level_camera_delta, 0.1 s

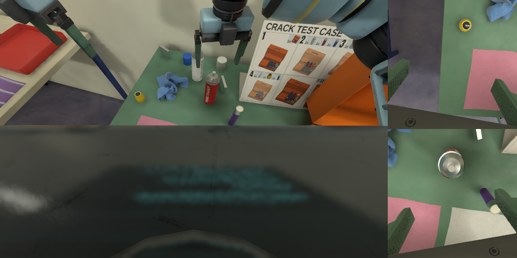R 72 273 345, 0 100 2, 99 0 11, 108. L -319 221 339, 4 100 7, 91 0 -42, 110. Base. Head 0 66. Camera 521, 0 91 41, 100 0 0

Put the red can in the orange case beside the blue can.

R501506504500500500497 L500500500 B500500500 E501499
